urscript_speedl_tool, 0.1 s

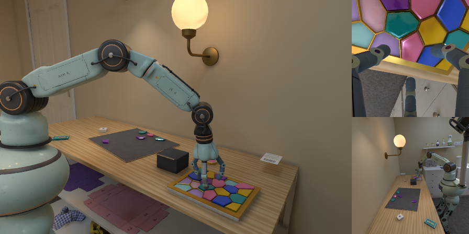R 129 408 738, 13 99 0, 68 -9 -72, 68, tips 0 -42 147, 37 21 146, -36 21 146. Base. Camera 493, 1 23 97, 100 -2 0

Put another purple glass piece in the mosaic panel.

speedl(in_tool([0.065, -0.230, -0.069, -0.03, -0.01, 0.23]), a=5)
rq_move(133)
set_thumb([0.000, 0.000, 0.000])
set_index([0.000, 0.000, 0.000])
set_middle([0.000, 0.000, 0.000])
set_base([0.000, 0.000, 0.00])
